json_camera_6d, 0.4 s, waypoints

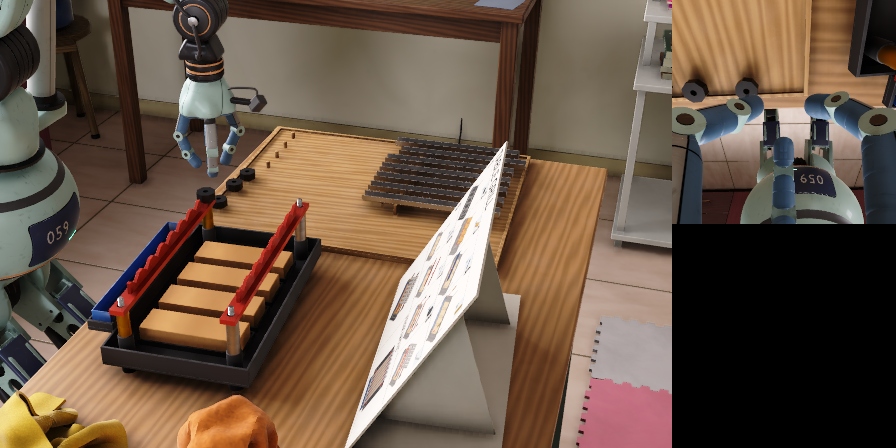R -207 -103 1603, 0 88 48, -76 31 -57, 37, tips 0 -27 147, 23 13 147, -23 13 147. Base. Camera 1585, -1 -87 -48
{"arm": {"position": [-0.207, -0.103, 1.603], "rotation": [0.652, 0.361, -0.667, -0.758, 0.312, -0.572], "gripper": 0.037, "thumb": [0.000, -0.027, 0.147], "index": [0.023, 0.013, 0.147], "middle": [-0.023, 0.013, 0.147]}, "base": [0.000, 0.000, 0.000]}

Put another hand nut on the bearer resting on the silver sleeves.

{"arm": {"position": [-0.207, -0.088, 1.670], "rotation": [0.739, 0.321, -0.593, -0.674, 0.357, -0.646], "gripper": 0.038, "thumb": [0.000, -0.027, 0.147], "index": [0.023, 0.014, 0.147], "middle": [-0.022, 0.013, 0.146]}, "base": [0.000, 0.000, 0.000]}
